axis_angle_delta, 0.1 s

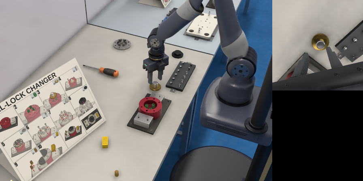R 413 40 63, 0 0 -100, -52 -86 0, 46. Base. Camera 5 1190 1069, 30 -69 -66, -91 -40 0

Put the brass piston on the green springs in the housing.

position: 0.4 -1.3 -1.2; rotation: -0.05 0.08 1.00 0.5
base: 0.0 0.0 0.0
